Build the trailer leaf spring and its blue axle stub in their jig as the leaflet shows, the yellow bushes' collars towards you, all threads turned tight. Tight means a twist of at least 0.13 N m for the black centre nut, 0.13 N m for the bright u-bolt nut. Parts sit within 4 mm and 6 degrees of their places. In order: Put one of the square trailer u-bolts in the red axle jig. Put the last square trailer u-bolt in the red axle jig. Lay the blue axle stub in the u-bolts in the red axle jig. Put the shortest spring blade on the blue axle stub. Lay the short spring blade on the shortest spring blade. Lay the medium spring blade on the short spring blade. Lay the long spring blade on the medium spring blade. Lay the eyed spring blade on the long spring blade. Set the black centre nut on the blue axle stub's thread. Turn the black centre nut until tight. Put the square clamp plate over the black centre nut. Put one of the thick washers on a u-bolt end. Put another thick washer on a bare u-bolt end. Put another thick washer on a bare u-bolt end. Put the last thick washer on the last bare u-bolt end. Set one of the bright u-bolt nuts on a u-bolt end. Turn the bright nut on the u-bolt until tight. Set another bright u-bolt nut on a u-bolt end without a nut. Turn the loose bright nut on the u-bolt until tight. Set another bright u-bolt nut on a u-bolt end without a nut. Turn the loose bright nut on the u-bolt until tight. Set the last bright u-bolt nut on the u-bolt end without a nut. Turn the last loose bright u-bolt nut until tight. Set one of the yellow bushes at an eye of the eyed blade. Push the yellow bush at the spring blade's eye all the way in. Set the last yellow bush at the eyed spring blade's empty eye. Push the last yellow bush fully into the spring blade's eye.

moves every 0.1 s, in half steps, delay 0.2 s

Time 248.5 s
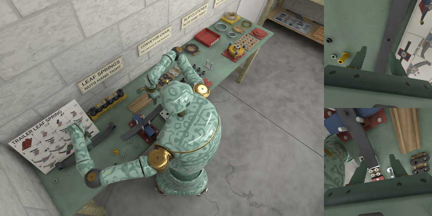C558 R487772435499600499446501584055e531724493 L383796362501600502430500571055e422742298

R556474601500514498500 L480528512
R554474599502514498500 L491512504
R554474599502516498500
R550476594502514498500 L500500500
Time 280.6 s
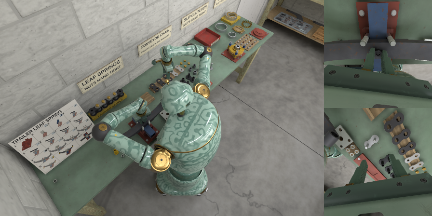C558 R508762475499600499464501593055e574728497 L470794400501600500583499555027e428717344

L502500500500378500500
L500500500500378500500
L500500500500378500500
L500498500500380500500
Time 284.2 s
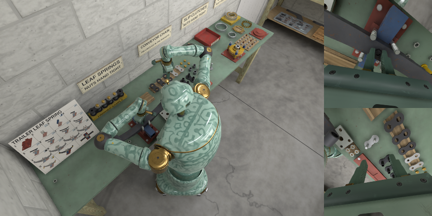C558 R508762475499600499464501593055e574728497 L470794401500600501437501422016e424737343

L500498498500620500500
L500498498500622500500
L500498498500622500500
L500498498500620500500
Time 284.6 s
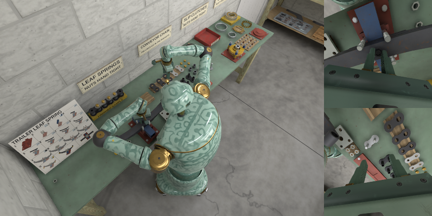C558 R508762475499600499464501593055e574728497 L470794401501600501400501499016e425730343

L500498498500620500500
L500498498500622500500
L500498498500622502500
L500498498500620502500
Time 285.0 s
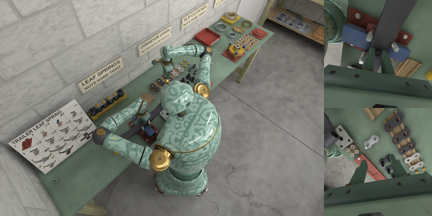C558 R508762475499600499464501593055e574728497 L471794400501600501435500576016e426724343

L500498498500620500500
L500498498500622500500
L500498498500622500500
L500498498500620502500
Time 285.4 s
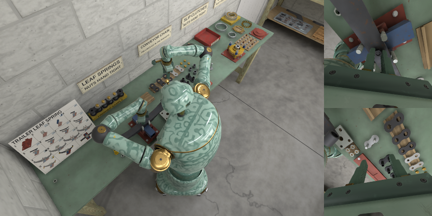C558 R508762475499600499464501593055e574728497 L471794400501600500516499599016e427719344

L500498498500612502500
L500498498500574500500
L500498498500522500511
L500498498500456500500e495512497
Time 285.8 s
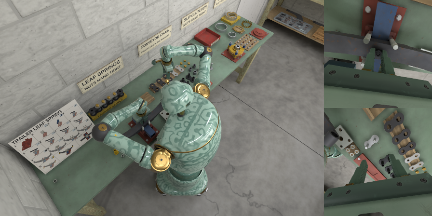C558 R508762475499600499464501593055e574728497 L471794400500600500583499556016e428716344

L500498500500406500500
L500500500500384500500
L500500500500380500500
L502500500500378500500
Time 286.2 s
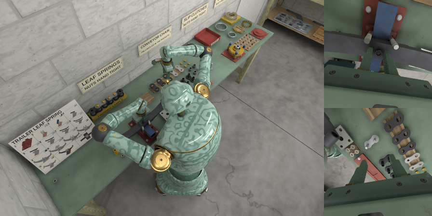C558 R508762475499600499464501593055e574728497 L470794400501600501556499583027e427718344

L502500500500378500500
L502500500500378500500
L500498500500380500500
L500498498500380502500
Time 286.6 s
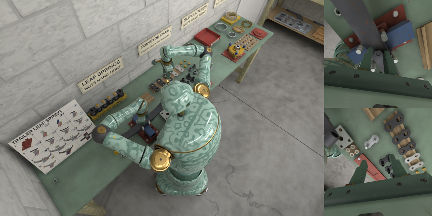C558 R508762475499600499464501593055e574728497 L470794400500600501472500596027e426723343

L502500498500378502500
L502500500500378500500e494534499
L500500500500380500500
L500500500500380500500
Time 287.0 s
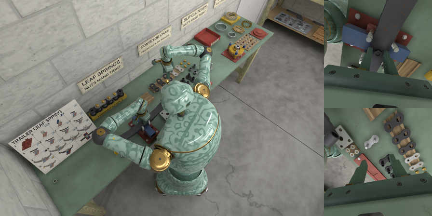C558 R508762475499600499464501593055e574728497 L471794400500600501408500540027e425728343

L500498500500380500500
L502498500500378500500
L500500498500378502500
L500500498500380502500
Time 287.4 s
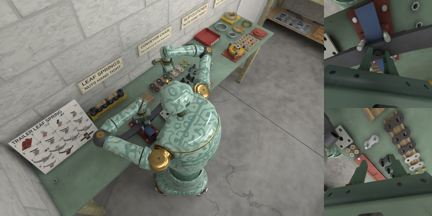C558 R508762475499600499464501593055e574728497 L470794400501600501410501456027e424735343

L502500500500380500500e500542498
L502500500500380500500
L500500500500378500500
L500500500500378502500
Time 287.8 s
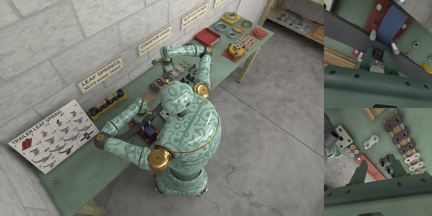C558 R508762475499600499464501593055e574728497 L470794400501600501476501403027e424743342

L502500498500380502500
L502500500500380500500
L502500500500388500500
L502500500500428500500
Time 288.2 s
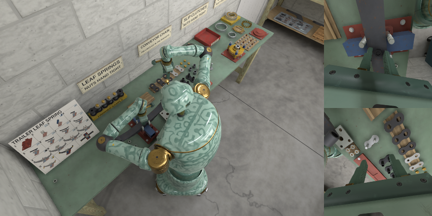C558 R508762475499600499464501593055e574728497 L470794400500600501559501419027e425750343

L502498500500472500500
hold
hold
L500500498500550500473
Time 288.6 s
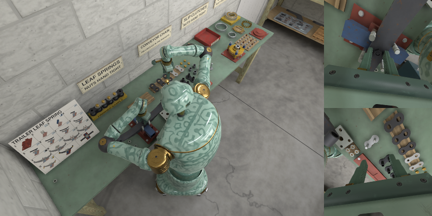C558 R508762475499600499464501593055e574728497 L470794401501600501588500452027e426753343

L500500498500598500500
L502500498500620500500
L502500498500622500500e496466499
L502500498500622500500
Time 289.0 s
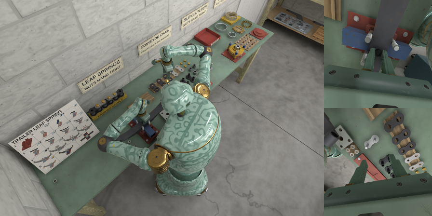C558 R508762475499600499464501593055e574728497 L470794401501600501559500419016e425748343

L502500498500622500500
L502500498500622500500
L502500498500620500500
L502500498500620500500
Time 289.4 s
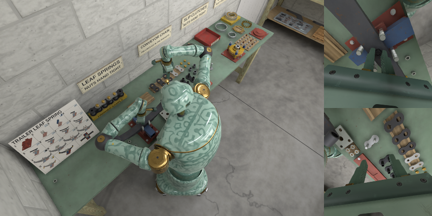C558 R508762475499600499464501593055e574728497 L470794401501600501475501403016e424741342

L502500498500622502500
L500500498500622502500
L500500498500620500500
L500500498500620500500
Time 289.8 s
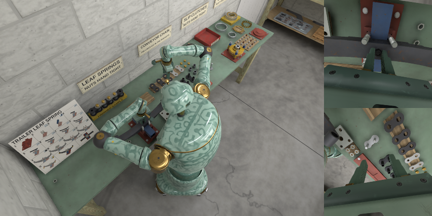C558 R508762475499600499464501593055e574728497 L470794401501600501410501457016e424733343

L502500498500622502500
L502500498500622502500
L502500498498620500500e505480505
L500500498498620500500
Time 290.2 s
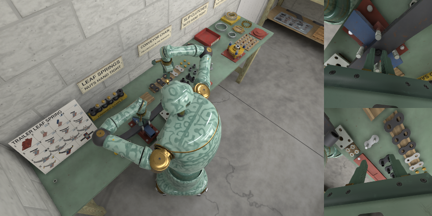C558 R508762475499600499464501593055e574728497 L470794400501600501409500542016e425726343

L500500498500622500500
L500500498500622500500
L500500498500622502500
L500500498500620502500
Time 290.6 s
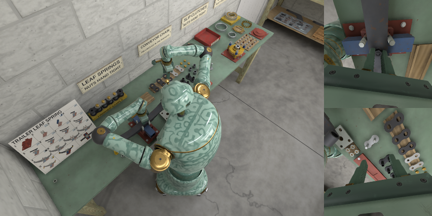C558 R508762475499600499464501593055e574728497 L471794400501600501473500596016e426722343

L500500498500620500500
L500500498500620500500
L500500498500614500500
L500500498500574500500
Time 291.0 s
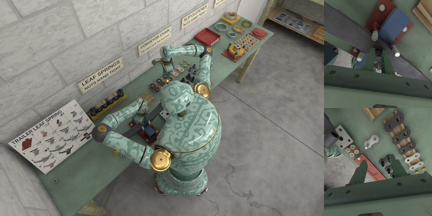C558 R508762475499600499464501593055e574728497 L471795400501600501556499583016e428717344

L500500498500528500511
L500500498500484500500
L500498500
L502498502500492500500
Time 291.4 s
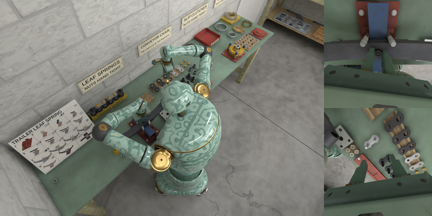C558 R508762475499600499464501593055e574728497 L470795400501600500585499553027e428716344

hold
hold
L500500498500512500473
L500500498500522500500
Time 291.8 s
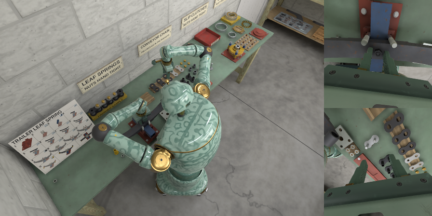C558 R508762475499600499464501593055e574728497 L471795400501600500581499559027e428716344

L500498500500518500500
hold
hold
hold
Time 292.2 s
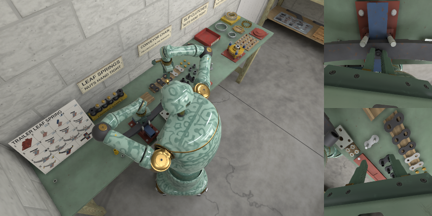C558 R508762475499600499464501593055e574728497 L471795400501600500586499550016e428716344

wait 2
L500498500502516502500
L500498500502530502500
L500498500500536500500
L500498498500534500500
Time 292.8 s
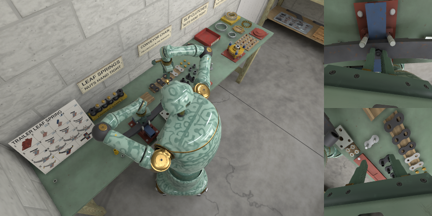C558 R508762475499600499464501593055e574728497 L471795400501600501591499542016e428716344

L500498498500524500500
hold
hold
L500496498500504500510
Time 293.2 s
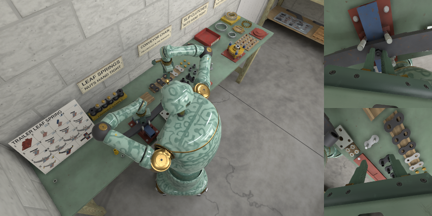C558 R508762475499600499464501593055e574728497 L471795400501600501596499528017e429715344

L500492500
L502478500
L502462498500496500500
L494440489500478500500
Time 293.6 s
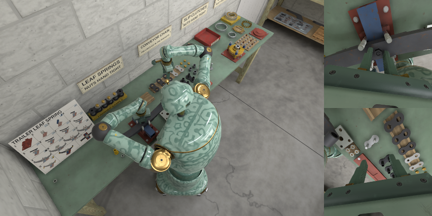C558 R508762475499600499464501593055e574728497 L470793400501600501596499527027e429714344

L487428476500458500500
L472438457500444500500
L459458439500438500500
L450472429500436500500
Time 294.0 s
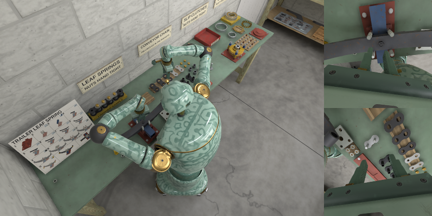C558 R508762475499600499464501593055e574728497 L467780396500600501586499550027e429707335

L449476425498436500500
L449478425498434500500
L449478425498434500500
L449478423498434500500
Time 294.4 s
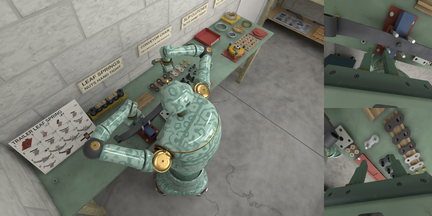C558 R508762475499600499464501593055e574728497 L457775381500600501554499584027e427706314

L449478423498434500500
L449478423498434500500
L449476423500436500500
L449476423500436500500
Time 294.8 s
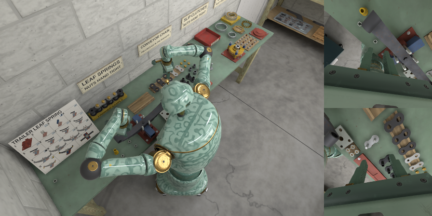C558 R508762475499600499464501593055e574728497 L446770365499600501510499600027e429708293

L447478425498434500500
L447478425498434500500
L447478425498436500500e535522433
L452480428498440500500e533520444
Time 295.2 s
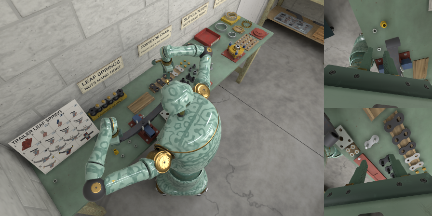C558 R508762475499600499464501593055e574728497 L435765349499600501464499593027e436713275

L458482435498446500500
L467486452498464500500
L477490468
L488496484498496500500
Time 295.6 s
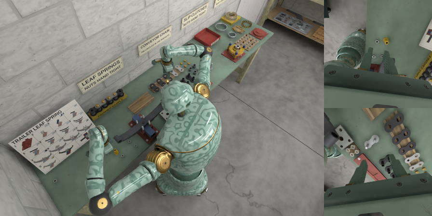C558 R508762475499600499464501593055e574728497 L426761336499600501432499574027e442718265

L497498495
L500498500498500500500
hold
L500500500
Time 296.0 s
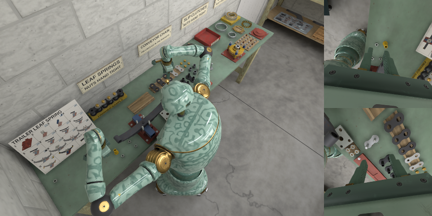C558 R508762475499600499464501593055e574728497 L425760334499600500431499572027e443718264

hold
hold
B497501500
B489503500
B477507500
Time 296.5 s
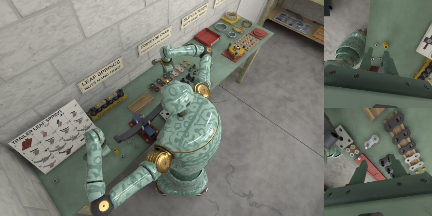C558 R508762475499600499464501593055e574728497 L425760334499600500431500573027e443718264

B464510500
B454513500
B446515500
B440517500
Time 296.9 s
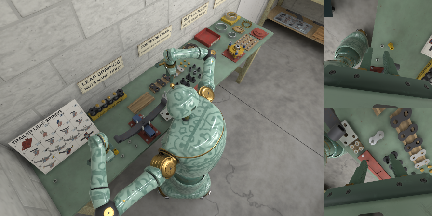C558 R518762465499600499464501593055e584728487 L434760324499600500431500573027e453718254

B436518501
B436518501
B439518500
B444516500
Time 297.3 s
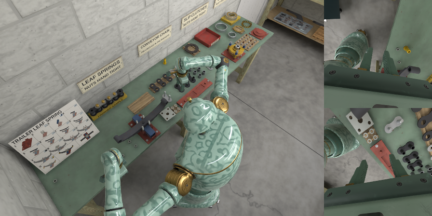C558 R537761446499600499464501593055e602728467 L453760304499600500431499572027e472718235

B451514500
B461511500
B472508500
B485504501
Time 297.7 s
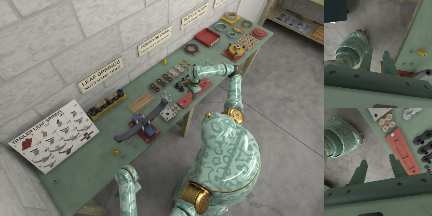C558 R552761430499600499464501593055e618728452 L469760289499600500431499573027e487718219

hold
hold
hold
hold
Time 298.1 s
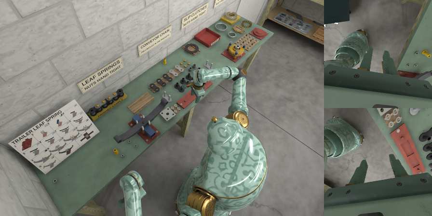C558 R554762427499600499464501593055e620728449 L471760286499600500431500572027e490718216

hold
hold
hold
R489512504500500500540
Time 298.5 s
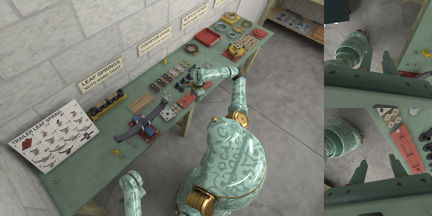C558 R554762427499600499464501593055e620728449 L471760286499600500431499572027e489718216

R475528507498498502540
R451550512493492516530
R433564514487484533500
R424572516480480543500
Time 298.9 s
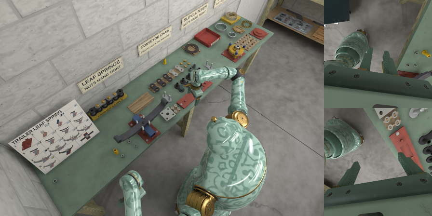C558 R548767429495600497462501592099e618731450 L471760286499600500431499572027e489718216

R422574517479478545500
R422574517477476544500
R423572514475476544500
R431568513474480540500
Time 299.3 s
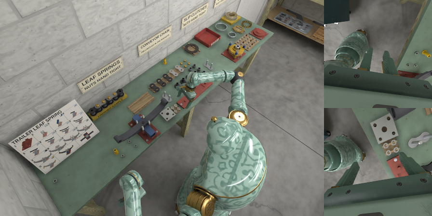C558 R532782432469593479447502585099e621739450 L471760286499600500431499572027e489718216

R443562512477484536500
R461546510487490523500
R479530507494496511500
R490512502
